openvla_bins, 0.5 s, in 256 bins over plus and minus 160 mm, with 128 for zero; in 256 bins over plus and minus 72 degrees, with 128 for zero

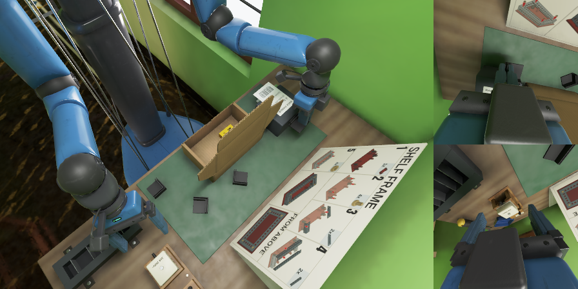R -173 215 583, 32 73 61, 91 -41 1, 94. L 261 -77 737, 12 53 84, -68 66 -32, 6. Base. Camera 730, 1 -43 -90

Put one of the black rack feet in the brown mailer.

128 128 128 128 128 128 255 124 113 116 128 128 129 0 128 128 128
